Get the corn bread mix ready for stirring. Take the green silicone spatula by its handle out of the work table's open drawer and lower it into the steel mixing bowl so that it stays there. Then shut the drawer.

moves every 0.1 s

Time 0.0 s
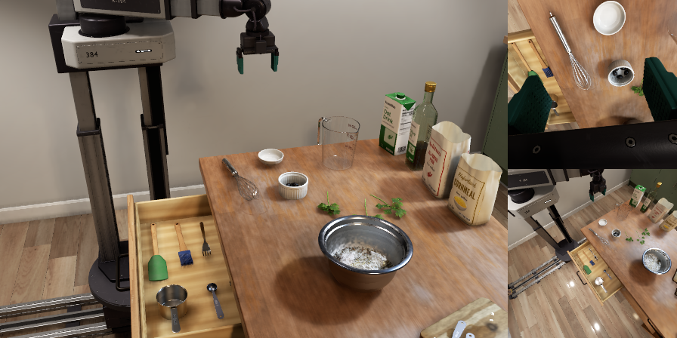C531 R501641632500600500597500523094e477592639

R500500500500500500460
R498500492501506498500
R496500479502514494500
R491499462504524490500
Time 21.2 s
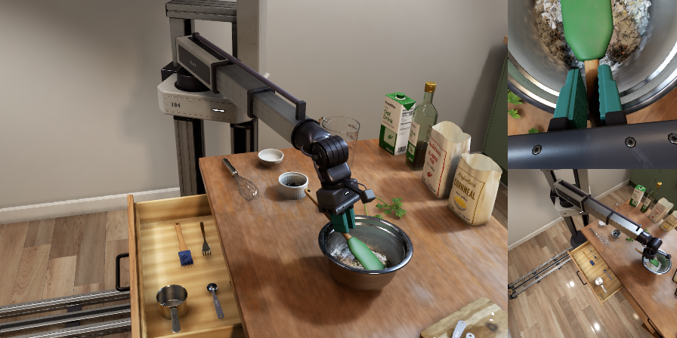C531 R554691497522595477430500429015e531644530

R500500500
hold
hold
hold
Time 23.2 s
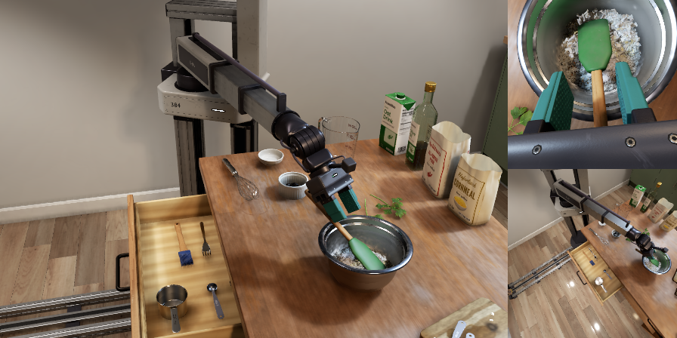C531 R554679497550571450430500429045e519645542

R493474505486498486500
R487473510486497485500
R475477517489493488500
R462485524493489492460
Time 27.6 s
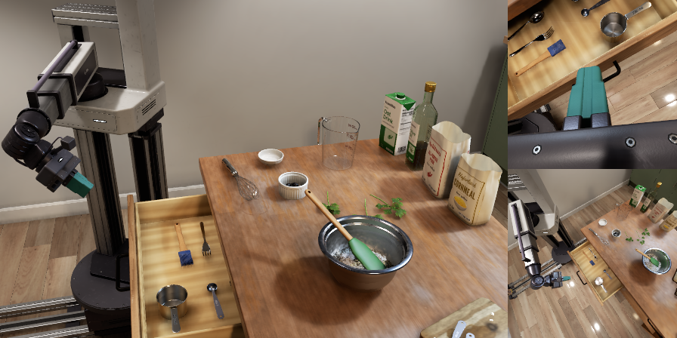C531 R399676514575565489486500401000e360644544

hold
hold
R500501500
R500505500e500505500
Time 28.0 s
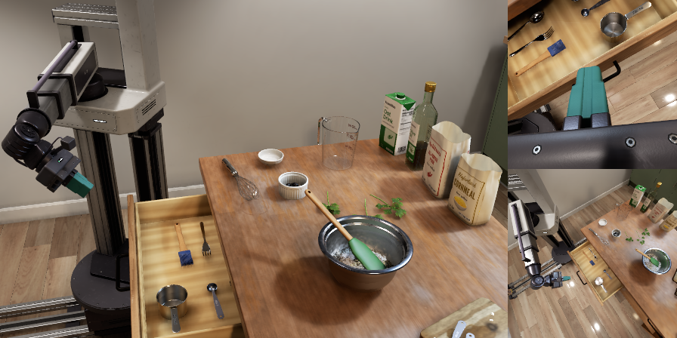C531 R398676514575565489486500401000e360644545

R500509500e500509500
R500514500e500514500
R500519500e500518500
R500523500e501522500
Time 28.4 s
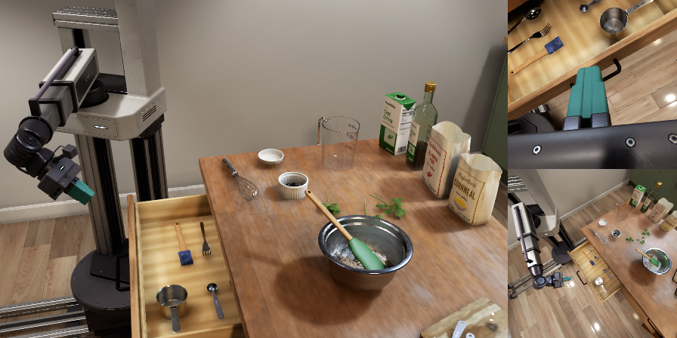C531 R398681514575565489486500401000e360650545

R500527500e501523500
R500530500e503523499
R500529500e502523499
R500527500e501523500
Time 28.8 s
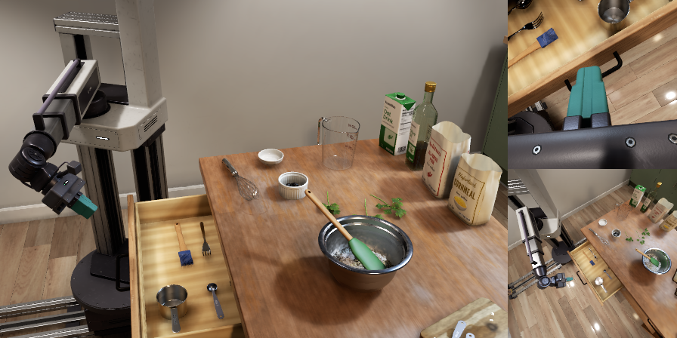C531 R398692514574566489486500401000e361660544

R500527500e500523500
R500527500e500523500
R500527500e500523500
R500526500e500522500
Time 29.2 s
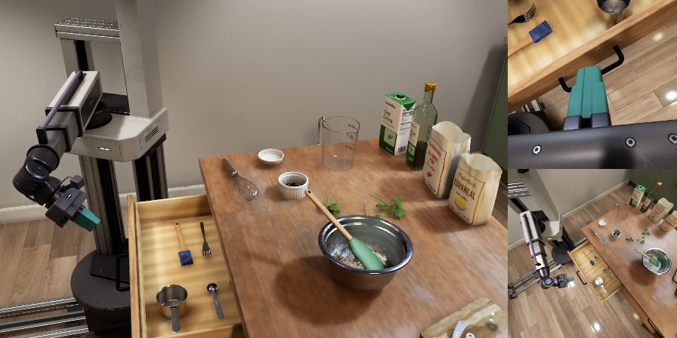C531 R398703514574566489486500401000e361670544

R500526500e500523500
R500527500e500523500
R500526500e500523500
R500526500e500523500
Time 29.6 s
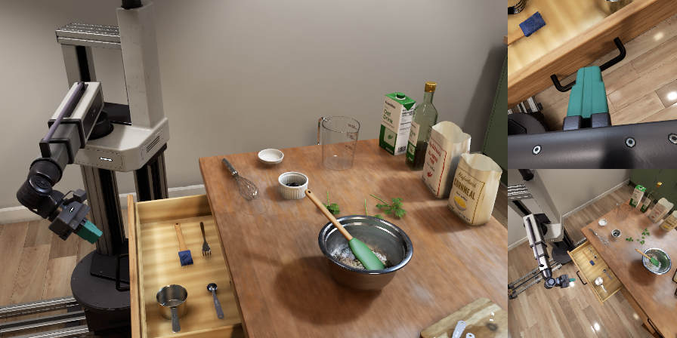C531 R398713514574566489486500401000e361680544

R500527500e500523500
R500527500e500523500
R500527500e500523500
R500527500e500522500
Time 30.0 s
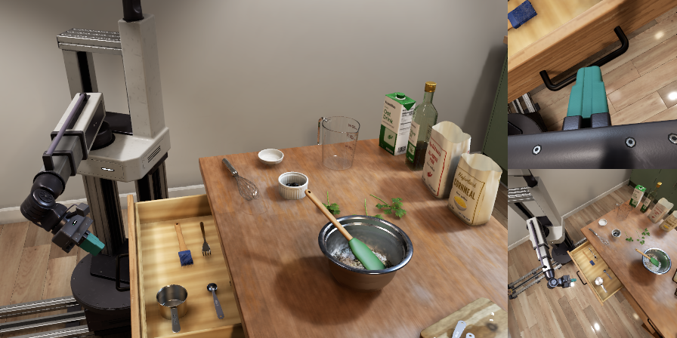C531 R398722514574566489486500401000e361690544

R500527500e500523500
R500527500e500523500
R500527500e500523500
R500526500e500523500
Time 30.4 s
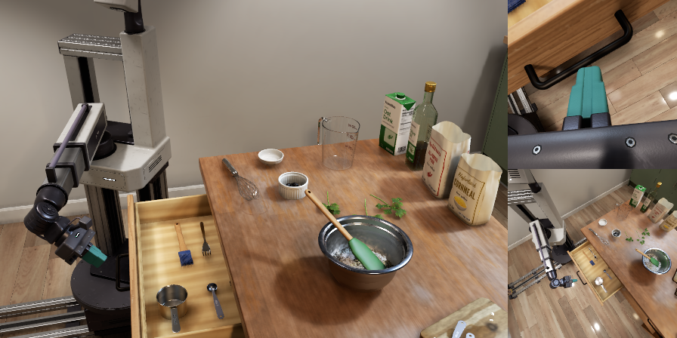C531 R398733514574566489486500401000e361700544

R500524500e499523500
R499521500e498523500
R500516500e498518500
R500510500e500511500
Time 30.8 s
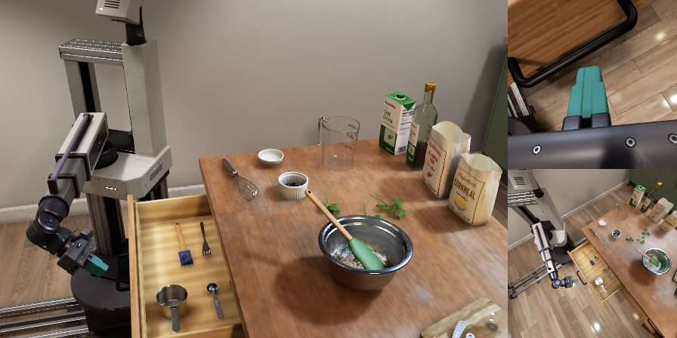C531 R398741514576565489486500401000e360709545

R500504500
hold
hold
hold
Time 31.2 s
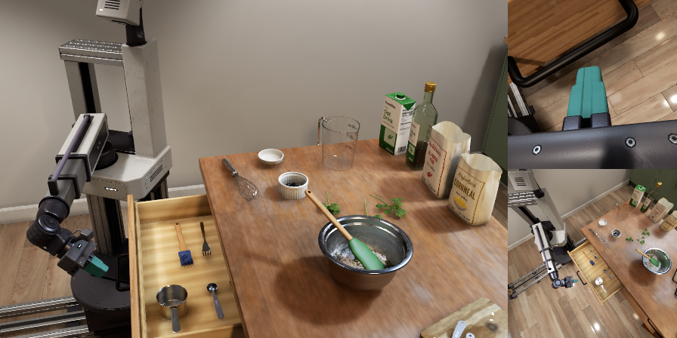C531 R398742514575565489486500401000e360710545

R508501502
R517501504
R524500506
R528500506
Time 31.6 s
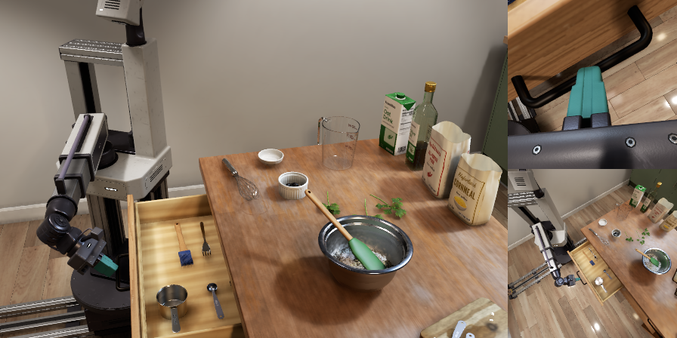C531 R406742516575565489486500401000e365710546

R533500508
R541500509
R547500511
R551500512
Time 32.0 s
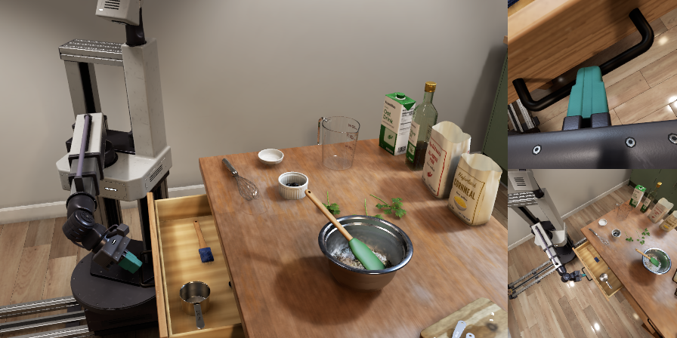C531 R423742520575565489485500401000e378710549

R552501512
R552501512
R552501512
R553501512
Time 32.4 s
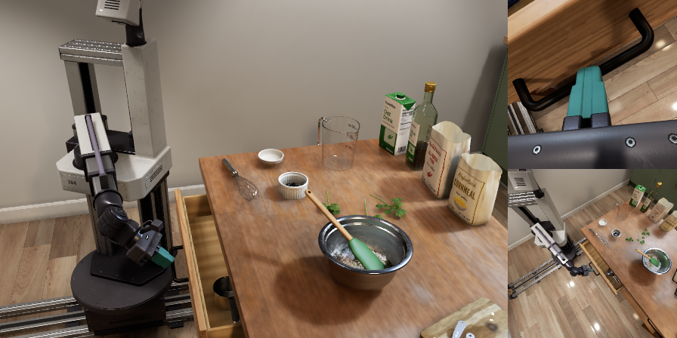C531 R444742525576564488485500401000e395710553

R553501513
R552501512
R546501511
R540501510
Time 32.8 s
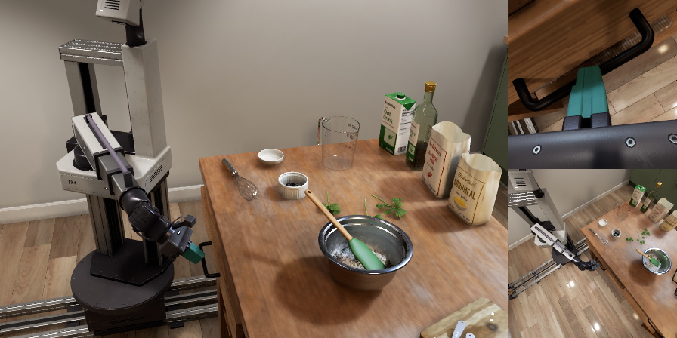C531 R464742530576564488485500401000e413710557

R532501508
R525501507
R518501505
R513501504
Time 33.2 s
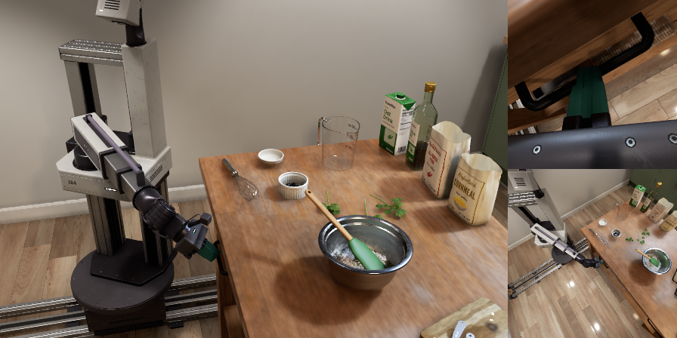C531 R472742532576564488485500401000e422710558

R508501503
hold
hold
hold
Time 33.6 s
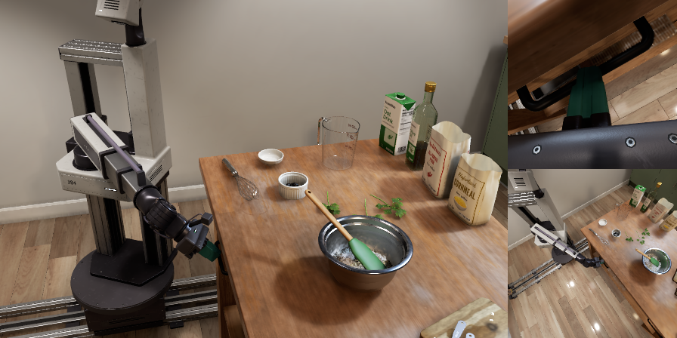C531 R473742532576564488485499401000e423710559

R490501498
R475501495501499501540
R460500490500500500540
R454499489500500500540
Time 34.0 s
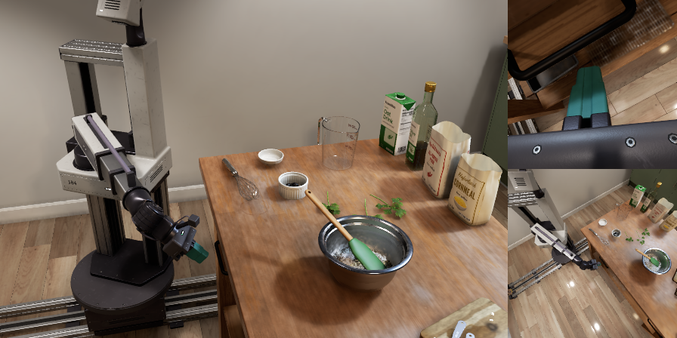C531 R462742530576565489486500401000e415710557

R460500490500500500540
R470500493500500501540
R484500496500500501540
R495500499500500500540
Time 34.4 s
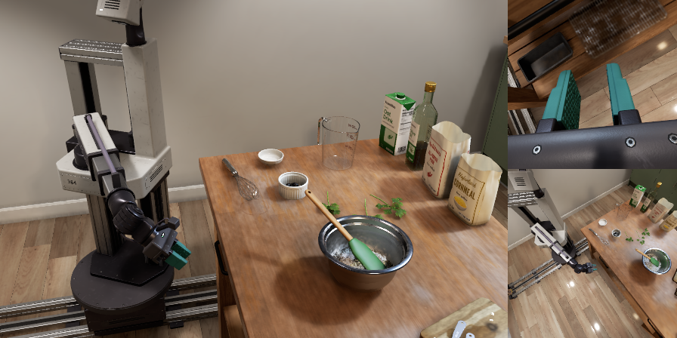C531 R451742527575565489486500401034e404710555

R500501499500500500540
R500501500500500500540
R500500500500500500540
R500500500500500500537
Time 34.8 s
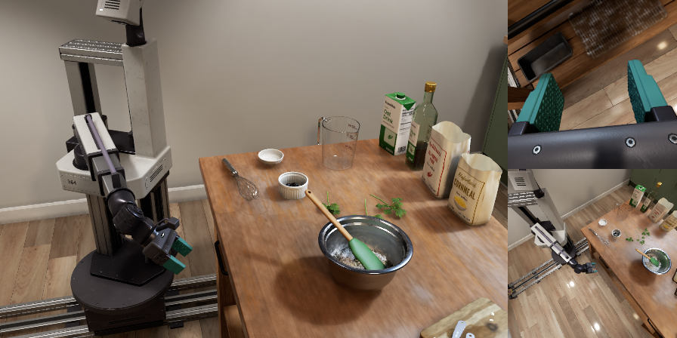C531 R451742527575565489486500401070e404710555

hold
hold
hold
hold
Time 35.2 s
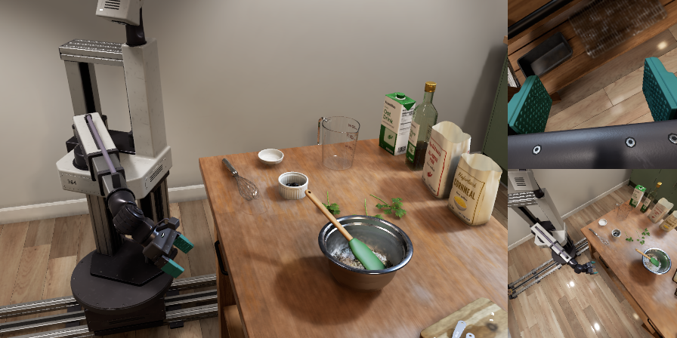C531 R451742527575565489486500401094e404710555

hold
hold
hold
hold
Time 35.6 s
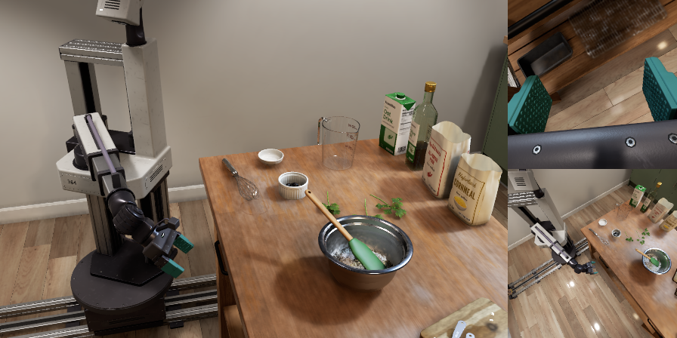C531 R451742527575565489486500401094e404710555

hold
hold
hold
hold
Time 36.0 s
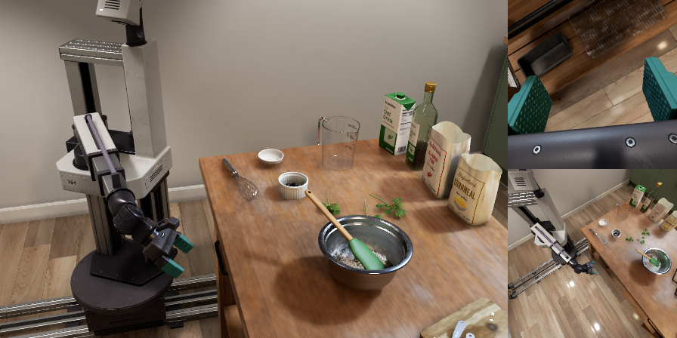C531 R451742527575565489486500401094e404710555

hold
hold
hold
hold
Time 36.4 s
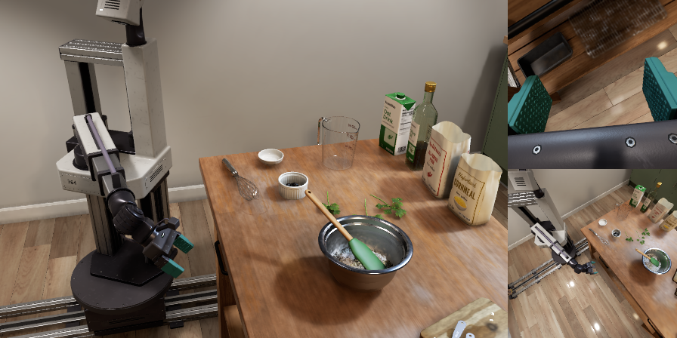C531 R451742527575565489486500401094e404710555

done
